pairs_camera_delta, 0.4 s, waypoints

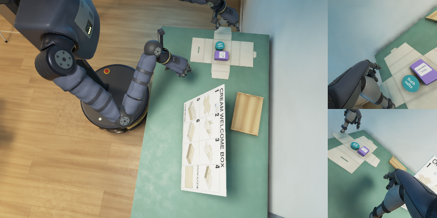R 72 -186 1096, 5 29 96, 99 10 -8, 72, tips 15 -12 123, 16 104 124, 5 46 84, -11 41 83, -22 43 89. L 330 -416 1195, 5 29 96, -99 -10 9, 72, tips 15 12 123, 16 -106 124, 6 -44 74, -10 -40 66, -21 -39 60. Base. Camera 1121, -5 -29 -96

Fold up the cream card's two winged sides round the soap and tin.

R: position x=+3 y=+0 z=+1 grip=-3 thumb thumb_x=+0 thumb_y=+4 thumb_z=+1 index index_x=-1 index_y=-3 index_z=+0 middle middle_x=+1 middle_y=-3 middle_z=-10 ring ring_x=+0 ring_y=-1 ring_z=-16 little little_x=+1 little_y=-4 little_z=-27 | L: position x=+0 y=-1 z=+1 grip=-3 thumb thumb_x=-1 thumb_y=-6 thumb_z=+1 index index_x=-1 index_y=+4 index_z=+1 middle middle_x=+0 middle_y=+0 middle_z=+1 ring ring_x=+0 ring_y=+0 ring_z=+0 little little_x=+0 little_y=+0 little_z=+0 | base forward=+0 left=+0 turn_left=+0.0
